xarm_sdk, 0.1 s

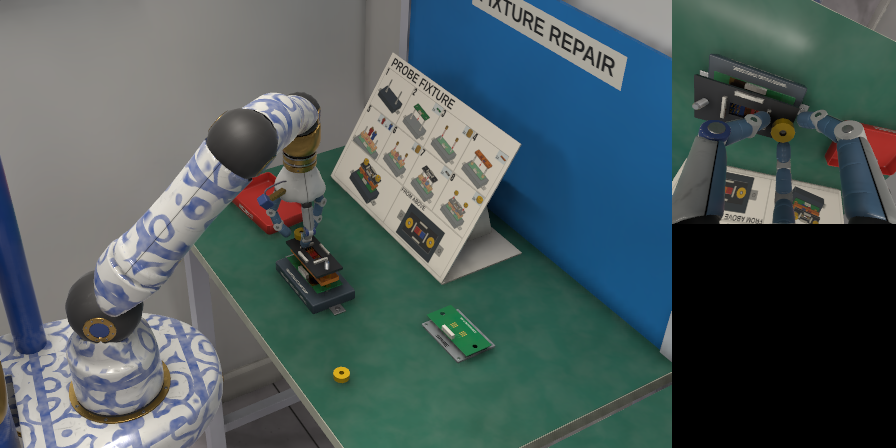R 445 211 92, -1 1 -100, 5 100 1, 37, tips 0 -27 147, 22 13 146, -24 13 146. Base. Camera -8 -1093 1131, 30 75 -60, 93 -37 0
arm.set_servo_cartesian([445.2, 211.3, 92.2, 179.7, -0.6, 177.4])
arm.set_gripper_position(222)
arm.move_thumb(0.0, -26.6, 146.5)
arm.move_index(22.3, 12.9, 146.3)
arm.move_middle(-24.0, 13.3, 146.5)
base.move(0.0, 0.0, 0.0)

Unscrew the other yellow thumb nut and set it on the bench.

arm.set_servo_cartesian([446.2, 210.9, 92.0, 180.2, -0.6, 148.4])
arm.set_gripper_position(221)
arm.move_thumb(0.0, -26.7, 146.5)
arm.move_index(21.8, 12.7, 146.3)
arm.move_middle(-22.7, 13.3, 146.4)
base.move(0.1, 0.1, 0.0)
